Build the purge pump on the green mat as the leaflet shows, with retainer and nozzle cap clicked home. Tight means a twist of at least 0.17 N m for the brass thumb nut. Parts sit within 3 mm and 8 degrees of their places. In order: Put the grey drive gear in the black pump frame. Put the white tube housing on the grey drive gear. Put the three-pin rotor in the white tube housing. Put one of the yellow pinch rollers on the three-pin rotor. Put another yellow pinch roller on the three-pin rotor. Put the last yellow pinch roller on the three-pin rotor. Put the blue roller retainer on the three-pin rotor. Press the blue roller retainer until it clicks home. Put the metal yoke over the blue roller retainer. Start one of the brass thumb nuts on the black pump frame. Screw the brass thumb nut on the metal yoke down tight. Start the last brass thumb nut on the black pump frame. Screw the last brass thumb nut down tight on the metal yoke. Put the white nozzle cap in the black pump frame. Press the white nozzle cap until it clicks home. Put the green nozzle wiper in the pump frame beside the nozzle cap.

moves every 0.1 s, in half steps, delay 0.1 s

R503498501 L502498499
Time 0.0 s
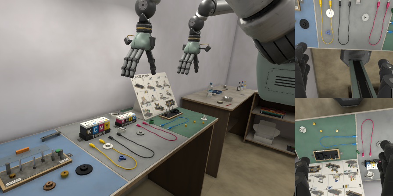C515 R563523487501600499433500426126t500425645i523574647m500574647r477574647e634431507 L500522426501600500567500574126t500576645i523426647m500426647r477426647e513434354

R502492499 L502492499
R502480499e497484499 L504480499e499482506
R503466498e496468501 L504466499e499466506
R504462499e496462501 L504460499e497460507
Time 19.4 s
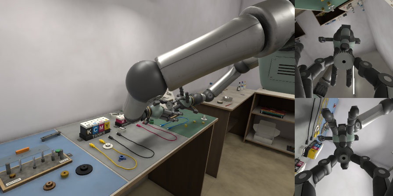C515 R543569472427500431534413464023t500478645i523603629m500520647r477603629e653512525 L536568466573500568441450563033t500526645i523421644m500476646r477421644e505518352

R502498499
hold
Rt500501500m500498500
R501498497t500505500m500494500
hold
Rt500505500m500494500
Rt500505500m500496500
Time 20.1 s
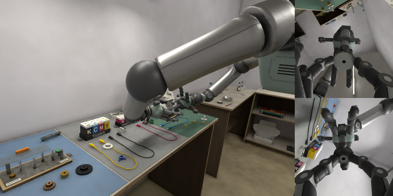C515 R542569472427500431534413463015t500482645i523603629m500515647r477603629e653512525 L536568466573500568441450563033t500526645i523421644m500476646r477421644e505518352

Rt500505500
Rt500502499i500499501m500495498r500499501
Rt500504498i500495504m500489495r500495504
Rt500507496i500494505m500485493r500494505
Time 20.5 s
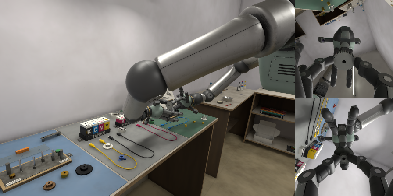C515 R542569472427500431534413463012t500484645i523603629m500514647r477603629e653512525 L536568466573500568441450563033t500526645i523421644m500476646r477421644e505518352

Ri500494505r500494505
Rt500509497i500494505m500488495r500494505
Ri500494505r500494505 Lt500493498i500501501m500510497r500501501
Ri500493505r500493505 Lt500498499i500501500m500504499r500501500
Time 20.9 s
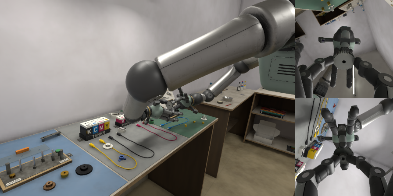C515 R542569472427500431534413463010t500484644i523596635m500511646r477596635e653512525 L536568466573500568441450563033t500526645i523421644m500476646r477421644e505518352

Ri500493504r500493504 L499498498t500501500i500500499m500499500r500500499
Ri500494504r500494504 Li500499500r500499500
Ri500494504r500494504 Lt500501500i500499500r500499500
Ri500494504r500494504 Lt500501500m500499500
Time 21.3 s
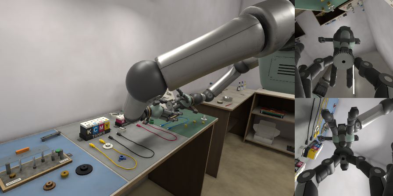C515 R542569472427500431534413463009t500484645i523588640m500511646r477588640e653512525 L536568466573500568441450563036t500528645i523421644m500474646r477421644e505518352

Ri500497501r500497501 Lt500503500m500498500
Lt500507500i500492496m500493500r500492496
L499500496t500510500i500486492m500491500r500486492
Ri500497502r500497502 L490500485t500509500i500484491m500491500r500484491
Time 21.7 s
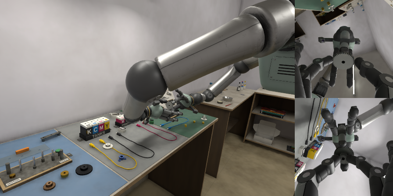C515 R542569472427500431534413463009t500484645i523583643m500511646r477583643e653512525 L536568466573500568441450563042t500530645i523419644m500471647r477419644e505518352

Ri500495502m500488496r500495502 L477498474i500487491r500487491
L467498467498498501500i500490492r500490492
L463498460494496502500t500502500i500493494r500493494
L462498451478490508500
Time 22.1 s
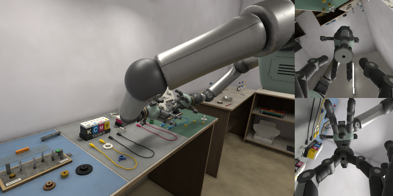C515 R542569472427500431534413463009t500484645i523579645m500512646r477579645e653512525 L531568462573501569441450563058t500538645i523402633m500463647r477402633e505516349

L461496447459480514500
R503498501512492499500 L465494446443472520500
R507500503523484499500 L472494449435468523500
R509498506538476498500 L473496450431468523500
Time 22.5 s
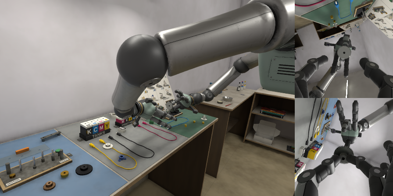C515 R543569472429503430535415461009t500484645i523578645m500512647r477578645e652511525 L522568451561527574435463567059t500539645i523398630m500462647r477398630e502503334

R513500508550468495500 L474498455429468524500
R513500513557462495500e455402516 L472498456429466524500
R514500510559460494500e457412508 L474498455429466524500e482452534
R515500507559460494500e456420499 L475500457429468524500e473452570
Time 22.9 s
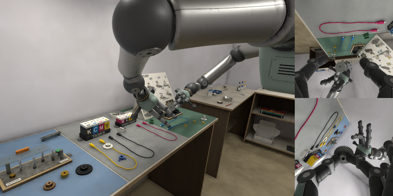C515 R545570474450535421546433441009t500484645i523578645m500512647r477578645e643489529 L515569438531577556422487561059t500539645i523398630m500462647r477398630e501487329

R515498507560460495500e451426492 L474500459430468526500e470460601
R515500507560460495500e445430487 L477500463437470524500
R515500504559460494500e436432478 L480500468443474520500e483464616
R515502504559462494500e435436472 L486500476459480514500e492462598
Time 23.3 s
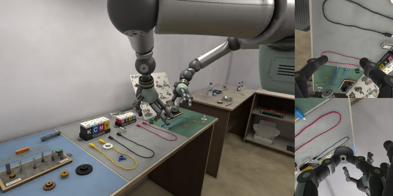C515 R549571476474569433563460434009t500484645i523578645m500512647r477578645e632473527 L508569428507598518410498544059t500539645i523398630m500462647r477398630e496479349

R514500503560462495500e432438464 L491498484472486509500e498464574
R516502501560460495500e426438456 L497500492485494506500e500478546
R517502500559460494500e426452452
R516502501557462495500e430456448
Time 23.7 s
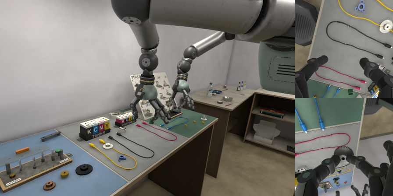C515 R551572478490591459579482441009t500484645i523578645m500512647r477578645e622463521 L506569425500600501407500537059t500539645i523398630m500462647r477398630e496474357

R514502503553466495500
R511502502539476497500
R509502499526484499500
R507502500513492498500
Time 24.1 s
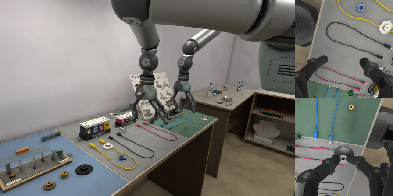C515 R554573479499600494591498459009t500484645i523578645m500512647r477578645e609454511 L506570425500600500407500537059t500539645i523398630m500462647r477398630e496474358

hold
R503498501500500500500
hold
hold
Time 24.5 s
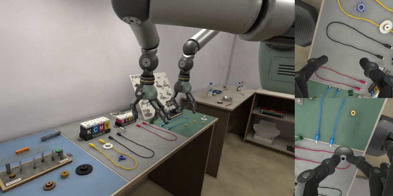C515 R555573480500600500593500463009t500484645i523578645m500512647r477578645e606453508 L506570425500600500407500537059t500539645i523398630m500462647r477398630e496474358

hold
L504498499
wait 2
R501500519500504500500
R499502542500506500500
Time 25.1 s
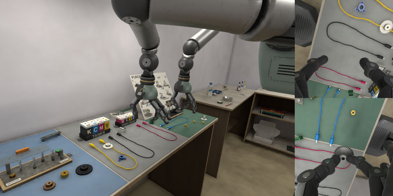C515 R555573480500600500593500463009t500484645i523578645m500512647r477578645e606453508 L506570425500600500407500537059t500539645i523398630m500462647r477398630e496474358

R496504568500510500500e525526529
R493504592498516501500e533536538
R493504609498518501500e531540535 L504498502
R493504617501520502500e525534526
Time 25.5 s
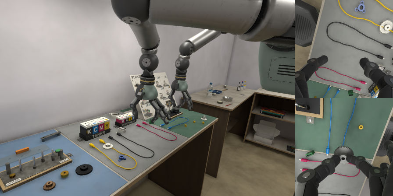C515 R553574497500600500589500454009t500484645i523578645m500512647r477578645e611457514 L506570425500600500407500537059t500539645i523398630m500462647r477398630e496474358

R493504617501520502500e515538519
R492504615500520500500e505538511
R492506605500518500500e494530502
R492506591503516501500e489532498
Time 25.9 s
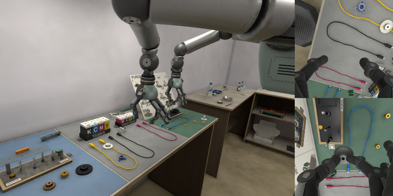C515 R551576522500600499581499441009t500484645i523578645m500512647r477578645e616465519 L506570425500600500407500537059t500539645i523398630m500462647r477398630e496474358

R495512559503510501500e489536498
R502522528e492534498
R503516508501502502500
hold
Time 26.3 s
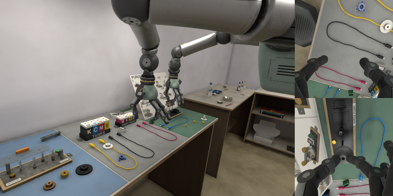C515 R550580534500600500577500436009t500484645i523578645m500512647r477578645e615471519 L506570426500600500407500537059t500539645i523398630m500462647r477398630e496474358

hold
R502498499
hold
hold
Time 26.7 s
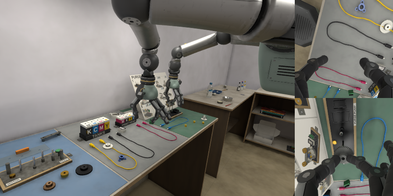C515 R550580534500600500577500436009t500484645i523578645m500512647r477578645e615472519 L506570425500600500407500537059t500539645i523398630m500462647r477398630e496474358

R504502499505500504500
R506504501507500507500
R504506502508500509500
R503510501507500507500
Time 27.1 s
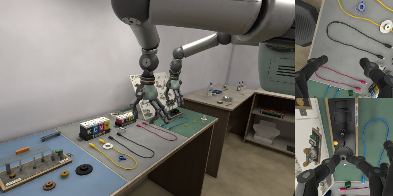C515 R550580534497600504577505436009t500484645i523578645m500512647r477578645e617472520 L506570426500600500407500537059t500539645i523398630m500462647r477398630e496474358

R503516501503500505500
R502516499
R502508499
hold
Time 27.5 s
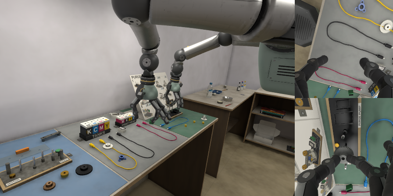C515 R550584534494600506576509436009t500484645i523578645m500512647r477578645e619473521 L506570426500600500407500537059t500539645i523398630m500462647r477398630e496474358

hold
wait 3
R503500498
R503504498
R503508498
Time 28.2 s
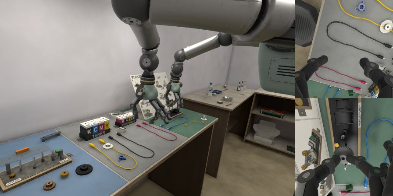C515 R550584534494600506576509436009t500484645i523578645m500512647r477578645e619473521 L506570426500600500407500537059t500539645i523398630m500462647r477398630e496474358

R504508499
R504508499
R502510499
R502510499t500509496i500499501m500489496r500499501
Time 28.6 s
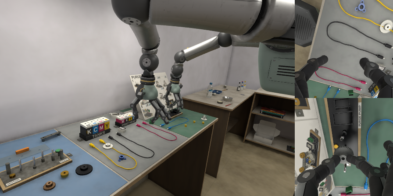C515 R550586534494600506576509436009t500484645i523578645m500512647r477578645e619475521 L506570426500600500407500537059t500539645i523398630m500462647r477398630e496474358

R502508499
R502508499
R502508499
R503508498
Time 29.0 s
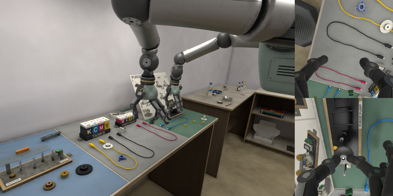C515 R550589534494600506576509436009t500485644i523578645m500512647r477578645e618476521 L506570426500600500407500537059t500539645i523398630m500462647r477398630e496474358

R503508498
R502510499
R502510499
R503508501
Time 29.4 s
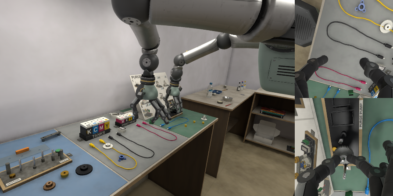C515 R550591534494600506576509436009t500485644i523577646m500512647r477577646e618478521 L506570426500600500407500537059t500539645i523398630m500462647r477398630e496474358

R503508501
R502508499
R503508498
R503508498
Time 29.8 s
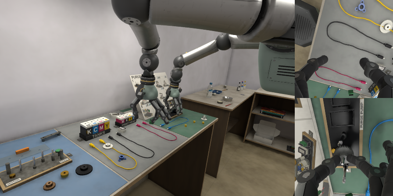C515 R550593534494600506576509436009t500485644i523577646m500512647r477577646e617479520 L506570426500600500407500537059t500539645i523398630m500462647r477398630e496474358

R503510501
R502510499
R502508499
R502508499
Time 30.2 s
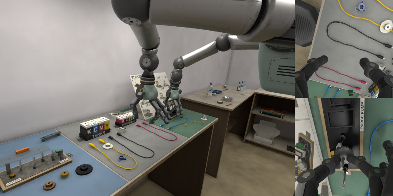C515 R550596534494600506576509436009t500485644i523577646m500512647r477577646e617481520 L506570426500600500407500537059t500539645i523398630m500462647r477398630e496474358

R502508499
R502508499
R502508499
R503508498
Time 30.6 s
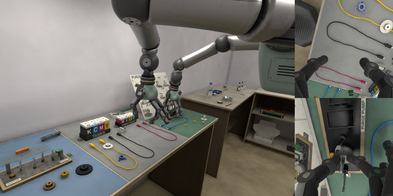C515 R550598534494600506576509436009t500485644i523577646m500512647r477577646e616483520 L506570425500600500407500537059t500539645i523398630m500462647r477398630e496474358

R503506498
hold
R502498499
hold
Rt500507497m500488495
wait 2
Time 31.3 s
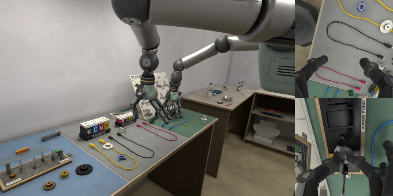C515 R550599534494600506576509436009t500486644i523577646m500512647r477577646e616483519 L506570426500600500407500537059t500539645i523398630m500462647r477398630e496474358

hold
R503498501t500504499m500494498
Rt500501500m500500501
R502496499t500499500m500501500
R503496498
Rt500499499m500500499
R503496501t500498500m500501500
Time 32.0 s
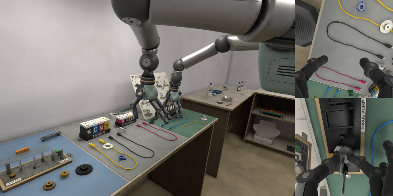C515 R550598534494600506576509436012t500484644i523577646m500514647r477577646e616483520 L506570426500600500407500537059t500539645i523398630m500462647r477398630e496474358

R502484499t500494500i500502499m500505500r500502499
R503468498t500493500i500513493m500508499r500513493
R503448498t500495500i500514492m500506499r500514492
R503432501t500498501i500514492r500514492
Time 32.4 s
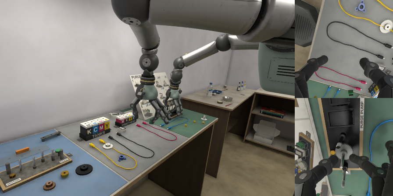C515 R550592534494600506576509436024t500478644i523587641m500520647r477587641e618479521 L506570426500600500407500537059t500539645i523398630m500462647r477398630e496474358

R504430499i500513491r500513491
R503434498i500511492r500511492
R502450499i500505495r500505495
R502466499i500504496r500504496
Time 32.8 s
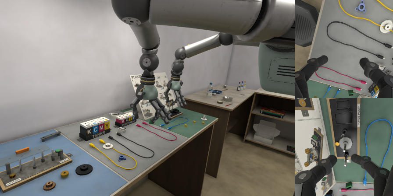C515 R550579534493600507576509436025t500478645i523599632m500521646r477599632e621472522 L506570425500600500407500537059t500539645i523398630m500462647r477398630e496474358

R503484498
Rt500499500
R502498499
hold
B501500499
B506500493
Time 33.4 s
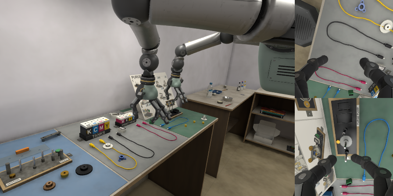C515 R550576534494600506576509436026t500477645i523602629m500521646r477602629e621470522 L506570426500600500407500537059t500539645i523398630m500462647r477398630e495474358

B515501482
B526501470
B535501460
B541501453
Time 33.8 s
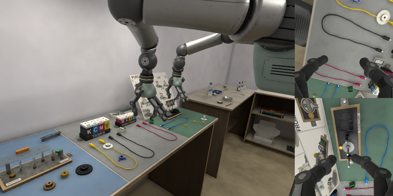C515 R553576542494600507573509432026t500477645i523602629m500521646r477602629e623470526 L504569435500600501409499542059t500539645i523398630m500462647r477398630e489474369

B545501448
B545501448
B541501451
B535501457
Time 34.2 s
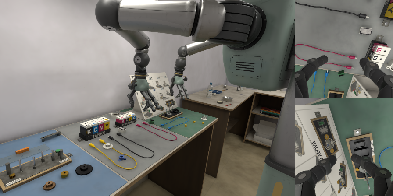C515 R562577566495600507562509422026t500477645i523602629m500521646r477602629e630470539 L498570469500600500417500555059t500539645i523398630m500462647r477398630e474474404

B528501466
B518501478
B508500490
hold
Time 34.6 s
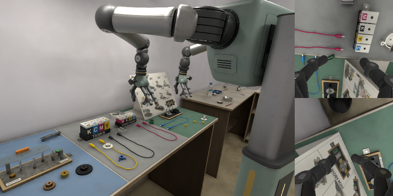C515 R572577581496600508553509416026t500477645i523602629m500521646r477602629e637470547 L498570491500600500423500564059t500539645i523398630m500462647r477398630e467474430

hold
hold
hold
hold
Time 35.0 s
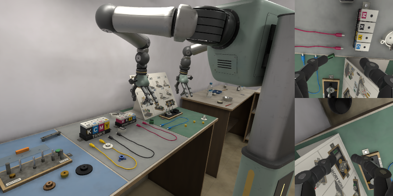C515 R573576580496600508553509416026t500477645i523602629m500521646r477602629e637470547 L498569490500600500423499564059t500539645i523398630m500462647r477398630e467474430

hold
hold
hold
hold
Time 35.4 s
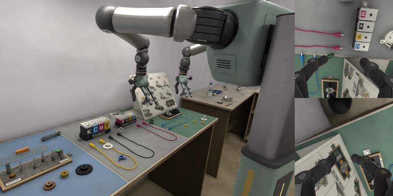C515 R573577581496600508553509416026t500477645i523602629m500521646r477602629e637470548 L498570491500600500423500564059t500539645i523398630m500462647r477398630e467474430

R506482495t500502500m500499500 L486500505t500501500m500499500e504490508
R516470489 L466504514500498500500t500505500m500495500e504484508
R538472471498500499500t500505498i500498502m500494498r500498502 L443508525500488500500e502492507
R562484452497500498500t500502500i500501500m500499500r500501500 L427510530500476500500m500496500e504502511
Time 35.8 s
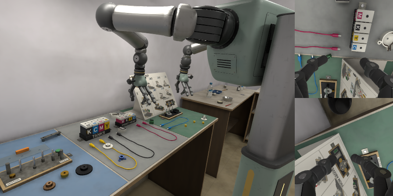C515 R574573580496600508553509416025t500478645i523602629m500520646r477602629e639467548 L494570493500600500423500564062t500540645i523398630m500461647r477398630e467472431

R582492439494500498500t500501500m500499500 L416510534502458501500
R590498433494500498500t500504499i500499501m500496499r500499501 L415510538502440501500
R594500431494500498500t500500501i500500499m500501500r500500499 L423512534500428500500t500501500
R588500434495500496500t500503499i500499501m500496499r500499501e573494490 L436510527500426500500
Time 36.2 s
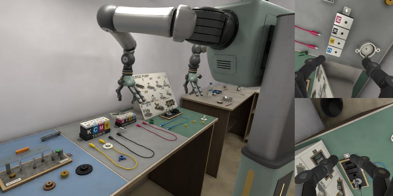C515 R590571568497600505553506415019t500481645i523602629m500518646r477602629e657465548 L476573500500600500407500537069t500544645i523398630m500458647r477398630e468474433

R579500440495500496500t500499500i500501499m500502501r500501499 L443510522502426501500
R569500447494500498500t500499500m500501501 L446514521502426501500
R552500459 L454540517502434501500
R532500474497500498500 L462564516502446501500
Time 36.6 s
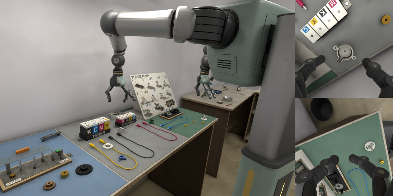C515 R607571555499600501553502415018t500481644i523602629m500517646r477602629e674465545 L463576506501600500402500481069t500544645i523398630m500458647r477398630e470478438

R515500487 L479578511502468501500
R504498495 L495572506
L511546511
L523516520
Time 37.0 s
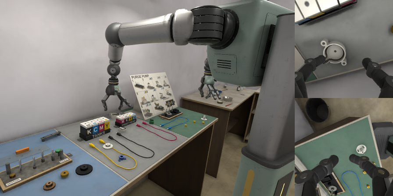C515 R612572551500600500553500415019t500481645i523602629m500518646r477602629e678465544 L458592509500600500410500456069t500544645i523398630m500458647r477398630e473488444

L524500521
L521498519
L511498509
hold
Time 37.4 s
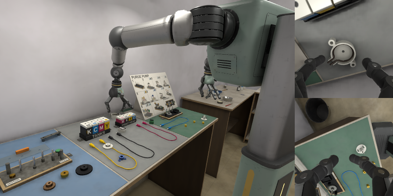C515 R612571551500600500553500415019t500481645i523602629m500518646r477602629e677465544 L462594514500600500410500456069t500544645i523398630m500458647r477398630e476490448

hold
hold
L501498498
hold
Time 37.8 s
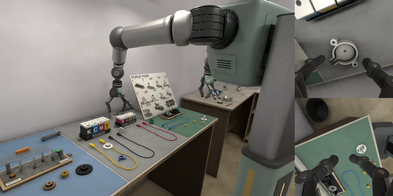C515 R612571551500600500553500415019t500481645i523602629m500518646r477602629e677465544 L462594514500600500410500456069t500544645i523398630m500458647r477398630e476490449

L501504498
L498516496
L495524496
L497524498
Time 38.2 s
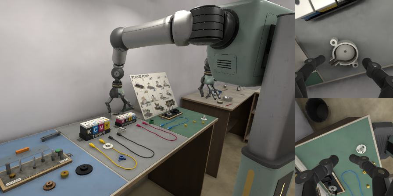C515 R612571551500600500553500415019t500481645i523602629m500518646r477602629e677465544 L462597514500600500410500456069t500544645i523398630m500458647r477398630e477492450

L500522497
L502520497
L501514498
L501506498
